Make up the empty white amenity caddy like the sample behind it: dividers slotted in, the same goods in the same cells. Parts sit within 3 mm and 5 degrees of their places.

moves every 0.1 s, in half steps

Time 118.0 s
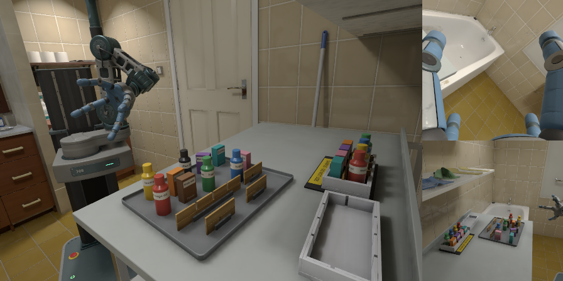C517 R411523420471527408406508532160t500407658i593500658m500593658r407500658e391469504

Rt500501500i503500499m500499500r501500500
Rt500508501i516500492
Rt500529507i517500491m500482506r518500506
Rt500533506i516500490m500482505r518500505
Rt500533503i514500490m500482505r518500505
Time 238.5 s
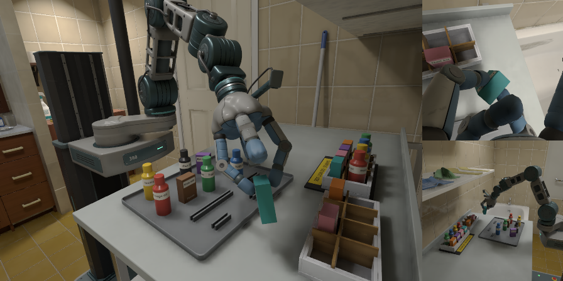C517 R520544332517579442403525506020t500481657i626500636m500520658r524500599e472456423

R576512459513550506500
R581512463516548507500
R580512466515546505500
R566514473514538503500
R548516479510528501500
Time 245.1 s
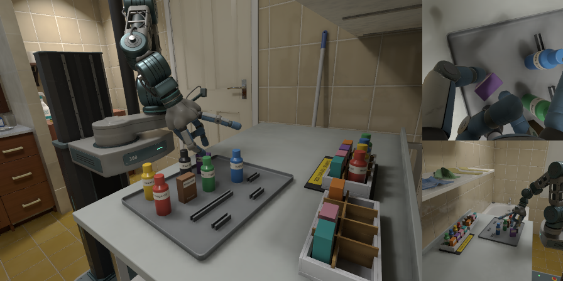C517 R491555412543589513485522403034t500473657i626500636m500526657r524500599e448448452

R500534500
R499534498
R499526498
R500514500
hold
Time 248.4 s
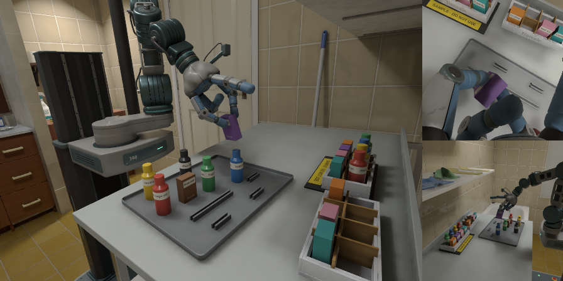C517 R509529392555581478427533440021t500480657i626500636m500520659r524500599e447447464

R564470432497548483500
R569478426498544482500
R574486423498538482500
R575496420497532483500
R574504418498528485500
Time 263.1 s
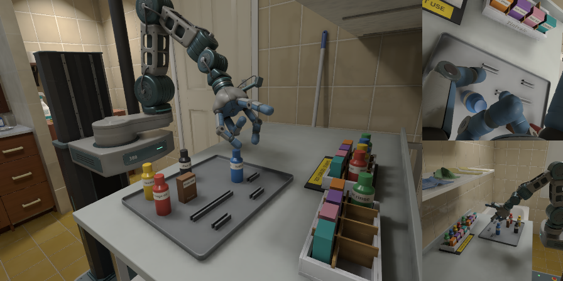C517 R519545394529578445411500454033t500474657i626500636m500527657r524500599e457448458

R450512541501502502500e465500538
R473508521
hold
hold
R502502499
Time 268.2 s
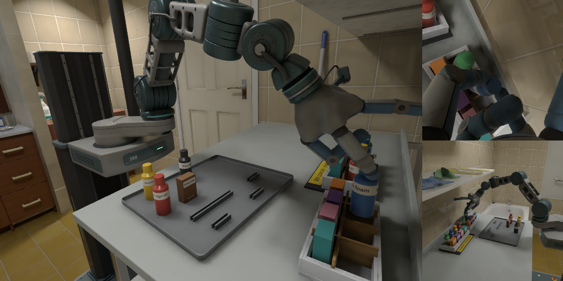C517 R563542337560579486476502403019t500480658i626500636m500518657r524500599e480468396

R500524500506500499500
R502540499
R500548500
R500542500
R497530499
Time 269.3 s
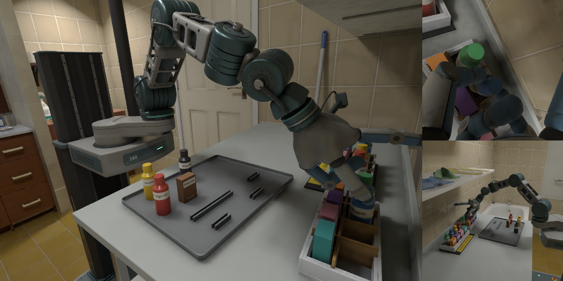C517 R563554337561579488476504403030t500472657i626500636m500521656r524500599e482472393

Rt500498500m500507501
Rt500504501m500504501
Rt500506501m500501501
hold
hold
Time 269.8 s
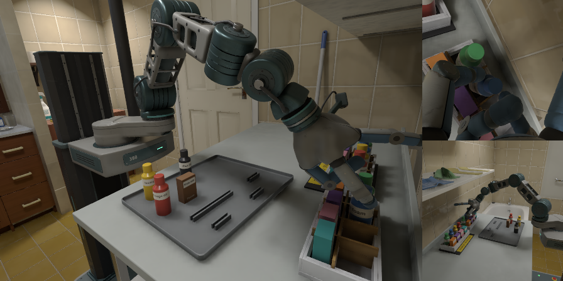C517 R563553337561579488476504403034t500473657i626500636m500526657r524500599e482472393

hold
R479482508500496500500
R452468518499490503500
R423470527499482503500
R406482535500478504500
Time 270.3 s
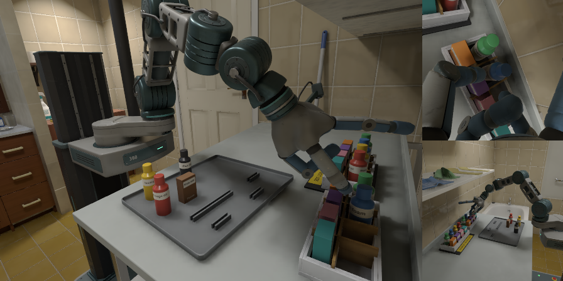C517 R552548342560579493484503401034t500473657i626500636m500526657r524500599e476467395

R398490538500476504500
R397492539500474504500e450474517
R395494540502474503500e450480515
R395496540501474502500
R396494537501474502500
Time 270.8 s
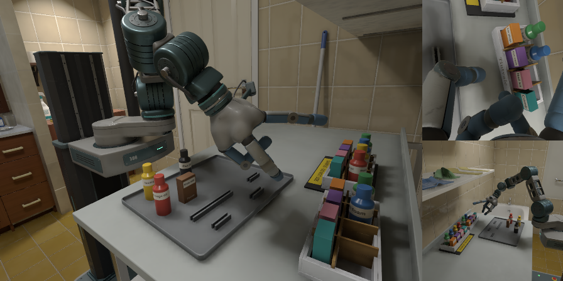C517 R524546352559580505506502400034t500473657i626500636m500526657r524500599e462459401

R396494537501474502500
R395494540503474501500
R395494540502474499500
R394494538502474499500
R396494537502474499500
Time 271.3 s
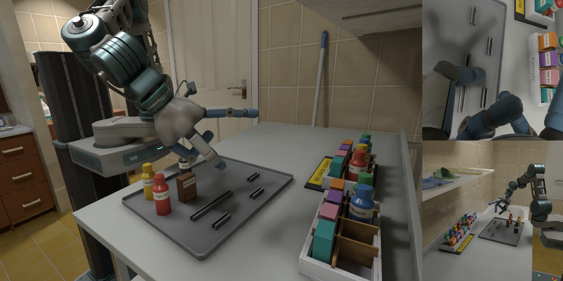C517 R500545362557580517526502404033t500473657i626500636m500526657r524500599e451454404

R396494537503474498500
R394494538503474498500
R394496538502476496500
R395496540502476496500e462506500
R397496539502474496500
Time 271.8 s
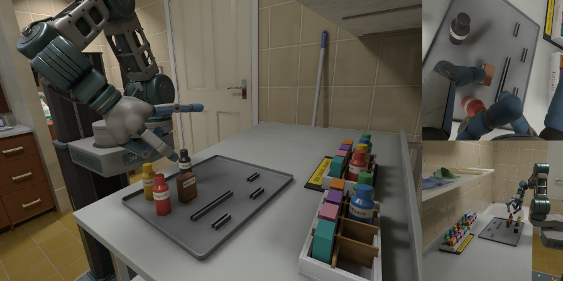C517 R470543374555577531549500413033t500473657i626500636m500526657r524500599e441453405

R400502537502476496500
R423518527502482496500
R450530517503488498500
R477522512
hold
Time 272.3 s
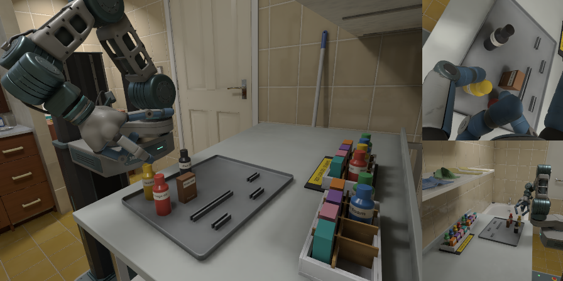C517 R455547380554575538558500419033t500473657i626500636m500526657r524500599e434456403

R498502501
hold
R499504498500500500500
R498518497
R498532497
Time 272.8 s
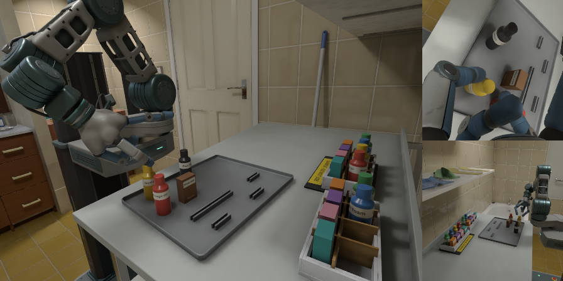C517 R455550379553575539558500419033t500473657i626500636m500526657r524500599e434457403

R499534498
R500526500
R500514500
hold
hold
hold
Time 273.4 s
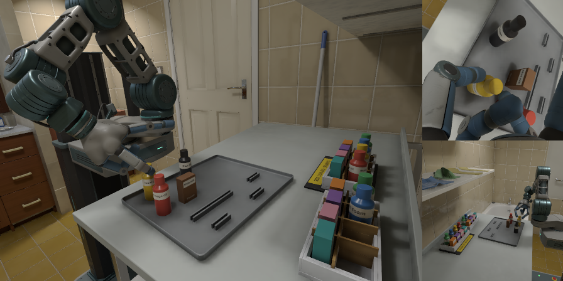C517 R455554379553575538558500419033t500473657i626500636m500526657r524500599e433459402

Rt500507500m500493501
hold
Rt500505500m500493500
hold
hold
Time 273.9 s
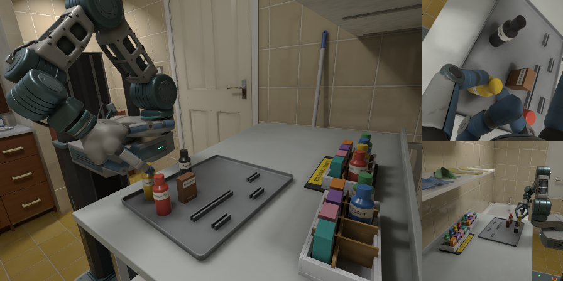C517 R455554379553575538558500419021t500479658i626500636m500519658r524500599e433459402

Rt500501500m500496499
Rm500495499
Rt500502499m500495498
Rt500503499m500495498
hold
Rt500504498m500496497
hold
R500496500
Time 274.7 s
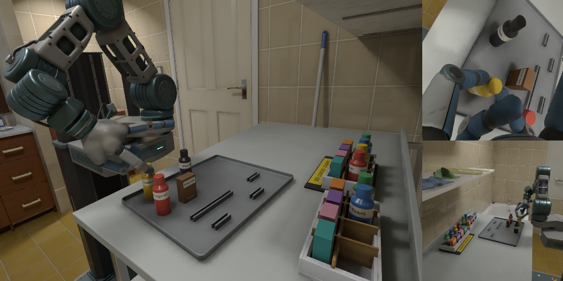C517 R455554379553575538558500419019t500480657i626500636m500518657r524500599e433459402

R500478500
R504454500
R514430496499506498500
R530418495500512496500
R557424490499522491500
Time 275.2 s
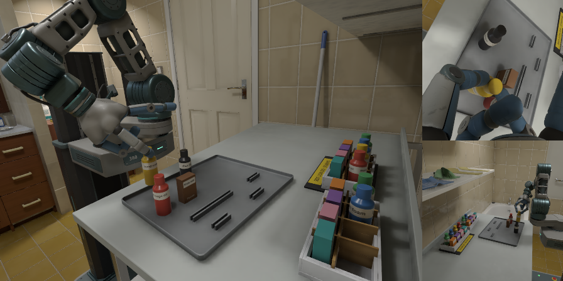C517 R458541378555576535555499416019t500481657i626500636m500518657r524500599e436453405

R580436485499532487500
R593448479498538485500
R596454476498538485500
R599460469499536487500
R600466463497534488500
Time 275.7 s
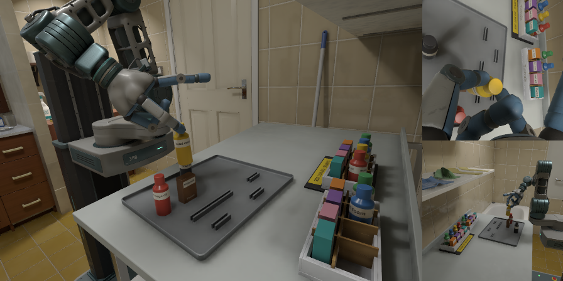C517 R482527372570570514527493404019t500481657i626500636m500518657r524500599e444448413

R599472459497532488500
R596476454498528489500
R594482446499526491500
R592488440497524492500
R593494437497522492500
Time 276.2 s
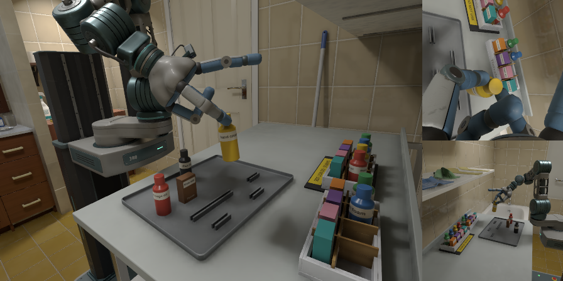C517 R507522358576565496502492400019t500481657i626500636m500518657r524500599e450448416

R591498434499518494500
R590502432500516496500
R590506432502516499500
R592510435501514502500e542528457
R593516437503512505500
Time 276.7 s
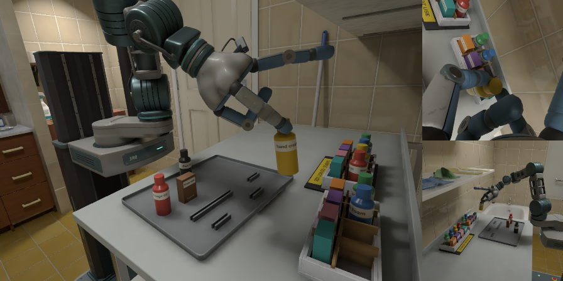C517 R528522342576564488490493401019t500481657i626500636m500518657r524500599e457453405

R596524442505508508500
R593534444508504514500
R585550451510502515500
R574562460508502514500
R546566476505502508500
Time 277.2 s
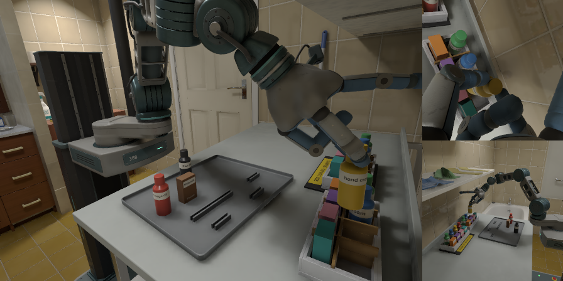C517 R553533327566574491486500401019t500481657i626500636m500518657r524500599e471465387

R519560488
R503536498
hold
R502502499
hold
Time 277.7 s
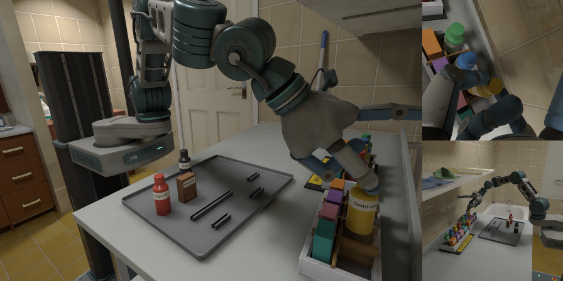C517 R555542326565575491485501401019t500481657i626500636m500518657r524500599e474469384

R499502498
R499512498
R499526498501500497500
R500540500
R500548500
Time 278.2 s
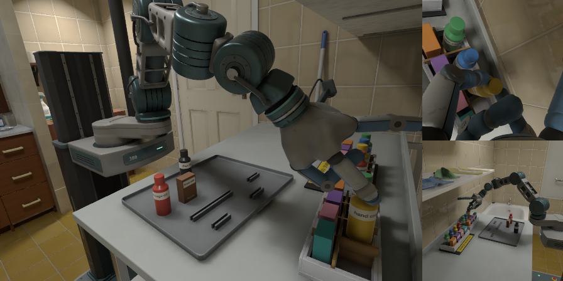C517 R555547326566574491485501401019t500481657i626500636m500518657r524500599e474471382

R500542500
R497530499
R497514499
hold
R501502502
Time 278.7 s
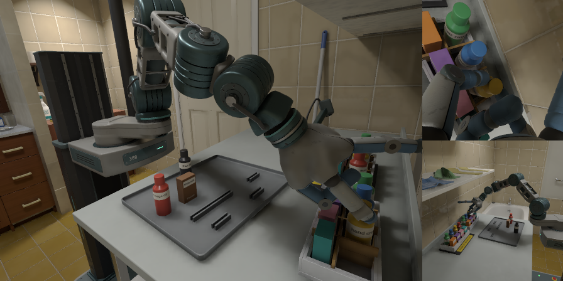C517 R555554326566574491485501401018t500481657i626500636m500518657r524500599e475473381

hold
Rt500492500m500507500
Rt500486499m500507499
Rm500507499
Rt500496500m500505500
Rt500503501m500502501
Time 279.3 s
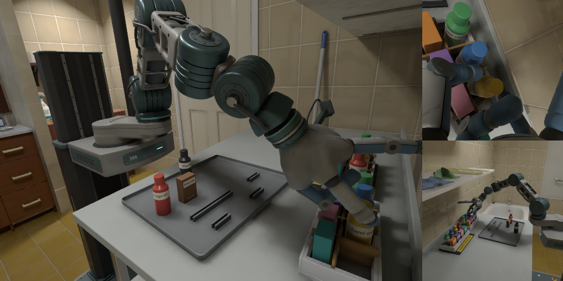C517 R555554326566574491485501401038t500468656i626500636m500525656r524500599e475474381

Rt500505501
Rt500504501
hold
hold
hold
R496466500
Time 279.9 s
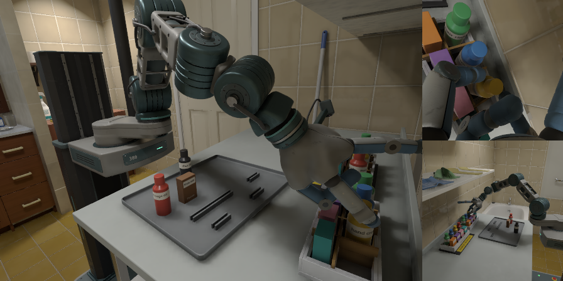C517 R555554326566574491485501401034t500473658i626500636m500526657r524500599e475474381

R486436504
R454438517500496500500
R423462532499494503500e459460540
R406480538499492503500
R402492543500492504500
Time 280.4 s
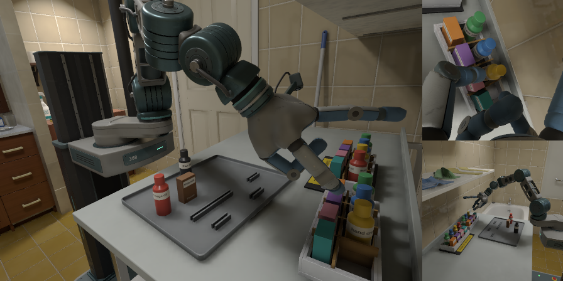C517 R541542332566575493489500401034t500473658i626500636m500526657r524500599e467464389

R400498539502492503500
R398502540502492503500
R399502542500490504500
R399500542500490504500
R398500540502492503500
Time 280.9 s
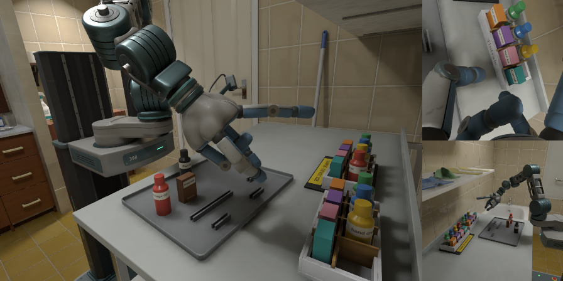C517 R515542343564577497496500400034t500473658i626500636m500526657r524500599e455455398

R397502539501492502500
R400502539501490502500
R400502539500490504500
R398502540500492504500
R399502542502492503500
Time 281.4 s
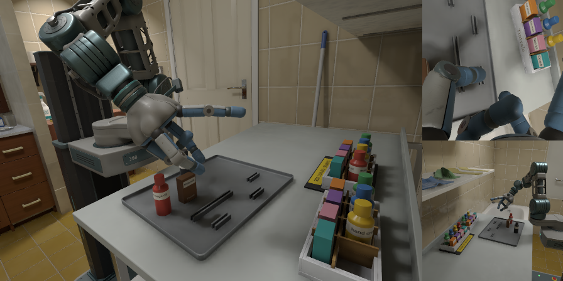C517 R488542354563578501503499400034t500473658i626500636m500526657r524500599e445451406

R398504540502490503500
R403508537502490503500
R428520528
R455532519501496502500
R479526508e487512491
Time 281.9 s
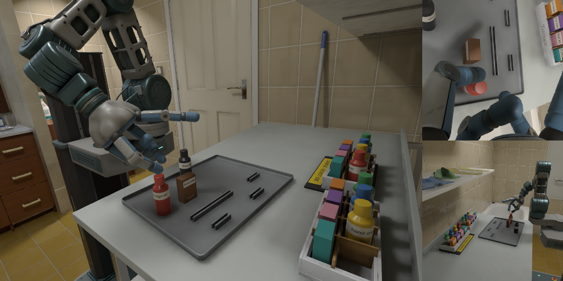C517 R467546362562578505509499400034t500473658i626500636m500526657r524500599e439450407

R492510503501498502500
hold
hold
hold
hold
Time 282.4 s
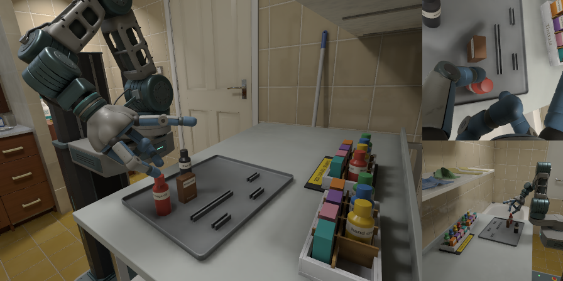C517 R467547363561579506509500400034t500473658i626500636m500526657r524500599e439451407

R499518498
R499534498
R500534500
R498524501
R498512501
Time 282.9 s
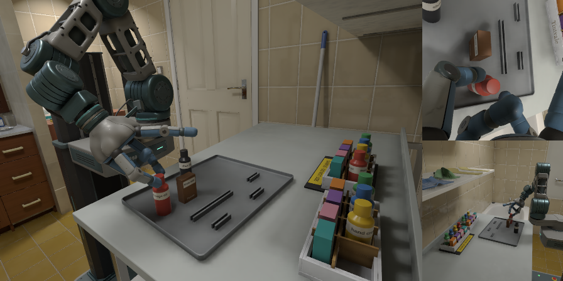C517 R466553363562579506510500400034t500473658i626500636m500526657r524500599e437453404

hold
hold
R500500500
Rt500507500m500493501
hold
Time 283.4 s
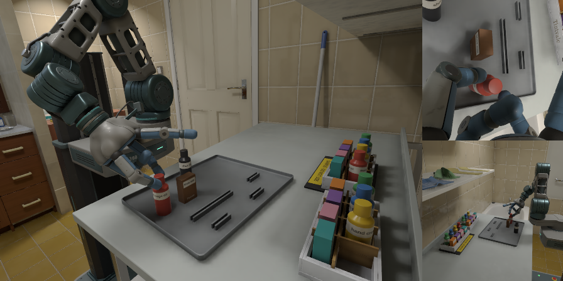C517 R466554363561579506509500400027t500477658i626500636m500524658r524500599e437453404

Rt500505500m500493500
hold
hold
Rm500496499
Rt500501499m500495499
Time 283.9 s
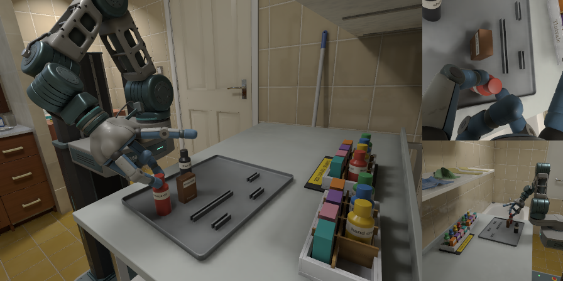C517 R466554363561579506509500400020t500479658i626500636m500519658r524500599e437453404

Rm500494499
Rt500502498m500494498
Rt500503499
Rt500505498m500496497
Rm500497497
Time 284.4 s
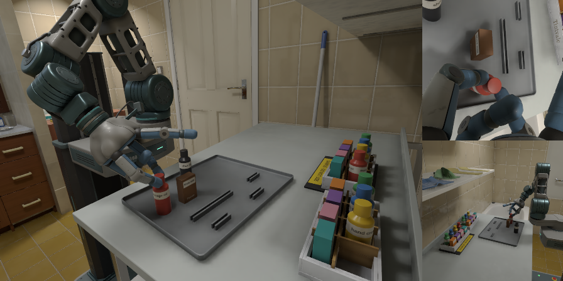C517 R466554363561579506509500400019t500480657i626500636m500517658r524500599e437453404

hold
R500496500
R500478500
R505460497500502500500
R530458491496510493500
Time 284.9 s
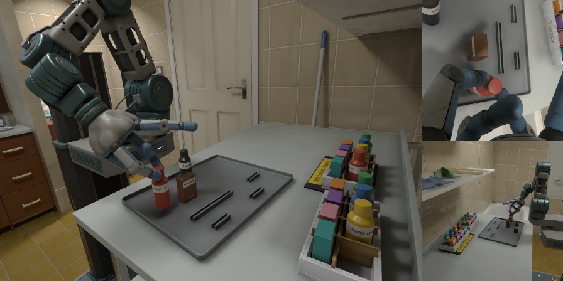C517 R467548362562579504508499400019t500480657i626500636m500518657r524500599e438452406

R558464480493518485500
R582478470491522482500
R594488462488526481500
R598492460489526483500
R597488458490524485500
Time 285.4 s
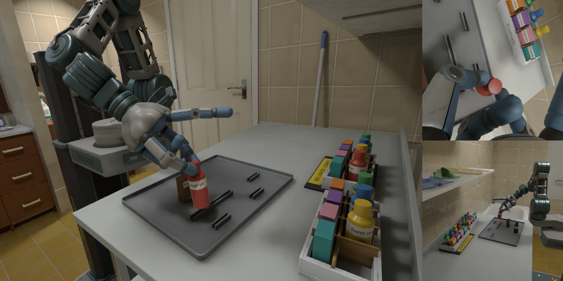C517 R490543352571569484486492401019t500481657i626500636m500519657r524500599e443451408

R596484454492520486500
R596482449493518488500
R594480446495516492500
R591476445496514493500
R590474444499510494500
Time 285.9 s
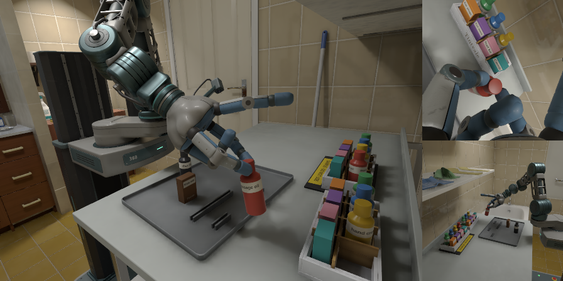C517 R515538338573562472472489405019t500481657i626500636m500519657r524500599e452453406

R589472442500508496500
R589472439500506500500
R589474439501504502500
R588478438503502505500
R586488437508498509500e546542445
